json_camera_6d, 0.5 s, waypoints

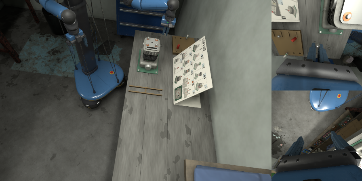R -371 -278 1127, 0 57 82, 69 -60 42, 94. L 218 -426 1270, -8 51 86, -97 -23 5, 13. Base. Camera 1046, 8 -51 -86
{"right": {"position": [-0.371, -0.278, 1.127], "rotation": [-0.727, -0.566, 0.389, 0.687, -0.596, 0.416], "gripper": 0.094}, "left": {"position": [0.218, -0.426, 1.270], "rotation": [-0.224, 0.829, -0.513, -0.972, -0.231, 0.050], "gripper": 0.013}, "base": [0.000, 0.000, 0.000]}

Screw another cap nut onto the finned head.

{"right": {"position": [-0.369, -0.279, 1.127], "rotation": [-0.727, -0.566, 0.389, 0.687, -0.596, 0.417], "gripper": 0.094}, "left": {"position": [0.219, -0.426, 1.271], "rotation": [-0.223, 0.828, -0.514, -0.972, -0.231, 0.049], "gripper": 0.000}, "base": [-0.124, -0.033, -0.101]}
